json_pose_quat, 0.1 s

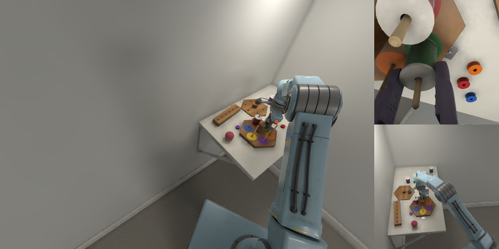R 691 43 78, 1 1 -100, 99 17 1, 36. Base. Camera 10 218 656, 59 28 -76, 43 -90 0
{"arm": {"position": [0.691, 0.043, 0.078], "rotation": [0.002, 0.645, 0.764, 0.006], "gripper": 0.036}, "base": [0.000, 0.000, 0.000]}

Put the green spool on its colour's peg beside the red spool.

{"arm": {"gripper": 0.052}}
